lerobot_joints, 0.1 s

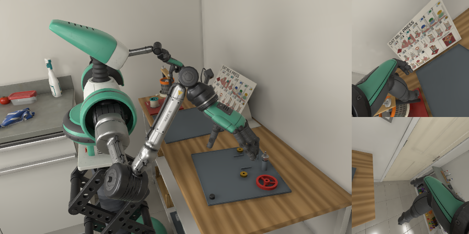R joints 2 73 56 110 58 -115 29, 334 -561 395, -1 0 -100, 77 -64 0, 96, tips 15 -12 123, 21 106 124, 4 106 125, -13 107 122, -28 104 102. L joints 48 96 -34 111 82 -62 22, 470 438 256, 0 3 -100, -100 -4 0, 54, tips 15 -12 124, 24 -81 126, 6 -82 125, -10 -41 66, -21 -39 60. Torso joints 268. Base. Camera 50 -1147 816, 21 87 -44, 96 -27 -8
{"right_j1.pos": 1.9, "right_j2.pos": 73.1, "right_j3.pos": 56.3, "right_j4.pos": 109.8, "right_j5.pos": 58.1, "right_j6.pos": -115.1, "right_j7.pos": 28.9, "right_grip.pos": 100, "right_thumb_x.pos": 15.0, "right_thumb_y.pos": -12.0, "right_thumb_z.pos": 123.1, "right_index_x.pos": 21.1, "right_index_y.pos": 105.7, "right_index_z.pos": 124.2, "right_middle_x.pos": 4.0, "right_middle_y.pos": 106.3, "right_middle_z.pos": 125.3, "right_ring_x.pos": -12.5, "right_ring_y.pos": 106.7, "right_ring_z.pos": 121.6, "right_little_x.pos": -28.1, "right_little_y.pos": 104.4, "right_little_z.pos": 102.2, "left_j1.pos": 48.0, "left_j2.pos": 96.3, "left_j3.pos": -34.5, "left_j4.pos": 111.1, "left_j5.pos": 82.2, "left_j6.pos": -61.9, "left_j7.pos": 22.5, "left_grip.pos": 57, "left_thumb_x.pos": 15.2, "left_thumb_y.pos": -12.1, "left_thumb_z.pos": 124.4, "left_index_x.pos": 23.7, "left_index_y.pos": -81.0, "left_index_z.pos": 125.6, "left_middle_x.pos": 6.5, "left_middle_y.pos": -82.0, "left_middle_z.pos": 125.1, "left_ring_x.pos": -10.1, "left_ring_y.pos": -40.7, "left_ring_z.pos": 66.0, "left_little_x.pos": -21.2, "left_little_y.pos": -38.9, "left_little_z.pos": 59.6, "t1.pos": 267.9, "forward.pos": 0.0, "left.pos": 0.0, "turn_left.pos": 0.0}

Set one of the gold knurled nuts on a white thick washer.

{"right_j1.pos": 1.9, "right_j2.pos": 73.1, "right_j3.pos": 56.3, "right_j4.pos": 109.7, "right_j5.pos": 58.1, "right_j6.pos": -115.0, "right_j7.pos": 28.9, "right_grip.pos": 100, "right_thumb_x.pos": 14.9, "right_thumb_y.pos": -12.0, "right_thumb_z.pos": 123.1, "right_index_x.pos": 21.1, "right_index_y.pos": 105.6, "right_index_z.pos": 124.3, "right_middle_x.pos": 3.9, "right_middle_y.pos": 106.3, "right_middle_z.pos": 125.3, "right_ring_x.pos": -12.6, "right_ring_y.pos": 106.7, "right_ring_z.pos": 121.6, "right_little_x.pos": -28.2, "right_little_y.pos": 104.3, "right_little_z.pos": 102.2, "left_j1.pos": 47.4, "left_j2.pos": 88.0, "left_j3.pos": -32.6, "left_j4.pos": 116.6, "left_j5.pos": 71.4, "left_j6.pos": -68.0, "left_j7.pos": 34.0, "left_grip.pos": 53, "left_thumb_x.pos": 15.2, "left_thumb_y.pos": -18.1, "left_thumb_z.pos": 124.3, "left_index_x.pos": 23.7, "left_index_y.pos": -78.0, "left_index_z.pos": 125.6, "left_middle_x.pos": 6.5, "left_middle_y.pos": -80.0, "left_middle_z.pos": 125.1, "left_ring_x.pos": -10.1, "left_ring_y.pos": -40.8, "left_ring_z.pos": 64.0, "left_little_x.pos": -21.4, "left_little_y.pos": -39.5, "left_little_z.pos": 58.9, "t1.pos": 267.9, "forward.pos": 0.0, "left.pos": 0.2, "turn_left.pos": 0.0}
